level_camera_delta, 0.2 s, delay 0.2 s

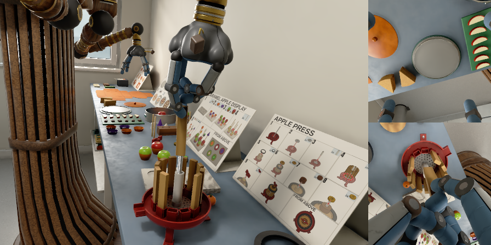R 22 128 552, -11 99 8, -58 -13 80, 0, tips 0 34 119, 18 -2 180, 0 17 180, 18 0 147. L -319 192 1822, 0 100 0, 72 0 -69, 195, tips 0 110 179, 110 0 179, 0 -110 179, -110 0 179. Base. Camera 479, 3 28 96, 100 -9 0

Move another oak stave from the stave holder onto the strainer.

R500600501499500500500t500500501i491508495m507490495r500500499 L500500501500500500500 B500500500
